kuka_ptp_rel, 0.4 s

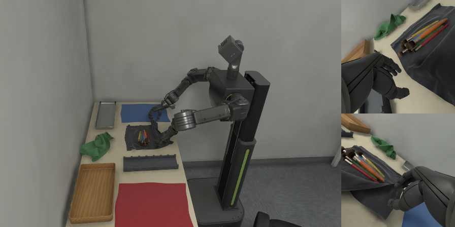R joints 21 68 -54 123 9 -40 74, 461 -231 69, 22 19 -96, 97 9 24, 28, tips 13 19 105, 17 60 105, 3 60 105, -11 60 102, -23 62 92. L joints 89 18 -128 117 31 -70 127, 426 25 49, -2 -7 -100, -100 -3 2, 39, tips 13 -14 105, 18 -65 106, 4 -66 105, -10 -66 102, -23 -68 92. Torso joints 738. Base. Camera 636 1297 1069, -16 -84 -52, -99 14 7

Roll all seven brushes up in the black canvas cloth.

R: PTP_REL {A1 14.40, A2 -9.88, A3 -4.03, A4 -16.90, A5 15.89, A6 -1.32, A7 -12.94}
R: GRIP(28.1)
L: PTP_REL {A1 1.01, A2 1.90, A3 0.24, A4 -5.92, A5 -0.46, A6 6.54, A7 -4.15}
L: GRIP(39.6)
